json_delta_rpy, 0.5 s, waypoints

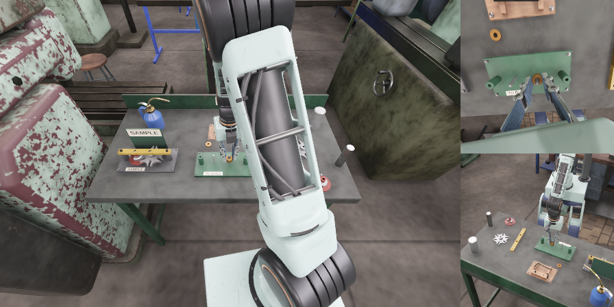R 467 43 62, 0 0 -100, 0 -100 0, 24. Base. Camera -5 122 678, 61 -11 -78, -17 -98 0

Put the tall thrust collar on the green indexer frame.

{"arm": {"position": {"x": 0.0, "y": 0.3, "z": -12.4}, "grip": 0.10}}
